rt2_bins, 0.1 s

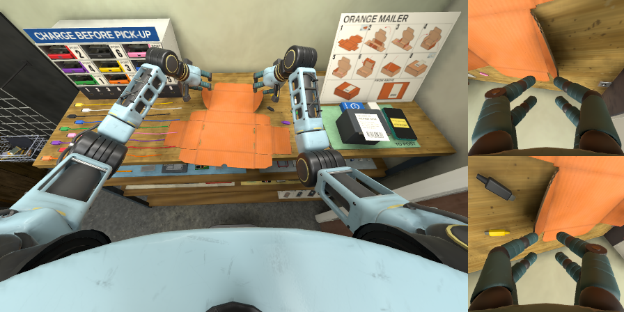R 678 -126 919, 53 31 -79, -10 95 31, 26, tips 18 -19 130, 19 23 131, -19 23 131, -19 -23 131. L 698 111 921, 55 -38 -75, 30 92 -24, 26, tips 18 19 130, 19 -23 131, -19 -23 131, -19 23 131. Base. Camera 118 -1 1353, 48 -1 -88, -2 -100 0

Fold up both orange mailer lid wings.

0 128 128 128 128 128 128 230 128 128 128 128 128 128 128 128 128 128 128 128 128 128 128 128 128 128 230 128 129 129 128 128 128 128 128 128 128 128 128 128 128 128
